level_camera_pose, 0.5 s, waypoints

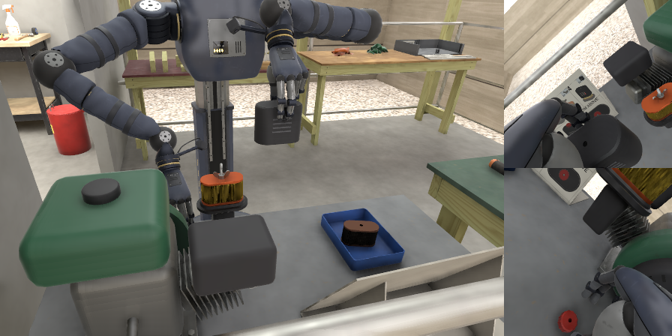R -178 562 733, 1 100 0, 40 0 -91, 47, tips 15 15 125, 23 77 126, 7 78 126, -10 40 66, -21 39 60. L 67 242 722, 1 100 0, -24 0 97, 53, tips 15 -12 124, 24 -80 126, 7 -80 125, -10 -43 56, -22 -42 51. Base. Camera 633, 1 48 88, 100 -2 0
R455640433501600500540500409047t500500500i500500500m500500500r500500500l500500500 L517561431501600500476500597053t500500500i500500500m500500500r500500500l500500500 B500500500

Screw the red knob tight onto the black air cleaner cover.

R455640433501600500540500408046t500502500i500499500m500499500r500500499 L485561406501600500477500597038t502477496i499511499m500510498
